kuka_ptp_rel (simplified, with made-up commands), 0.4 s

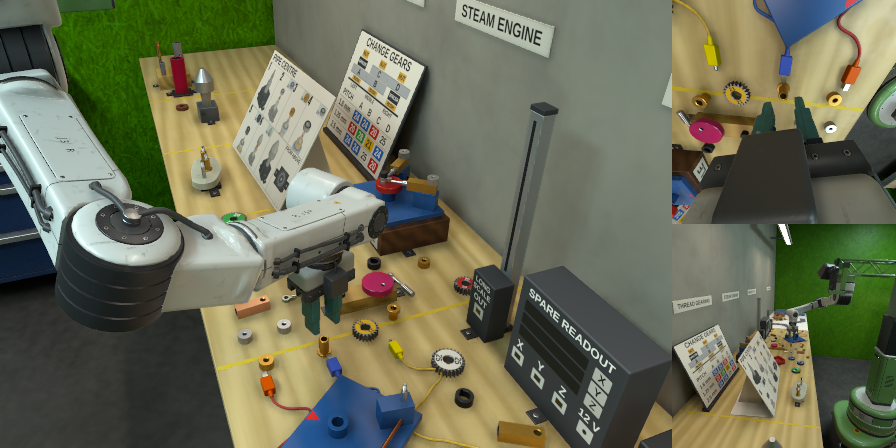R joints 80 78 -109 108 -108 76 -76, 683 -153 75, 0 0 -100, -95 -32 0, 31. Torso joints 528. Base. Camera 477 -788 683, 29 79 -54, 94 -34 0

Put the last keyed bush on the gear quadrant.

PTP_REL {A1 0.01, A2 -0.20, A3 -0.25, A4 -0.51, A5 -0.03, A6 -0.27, A7 -0.22}
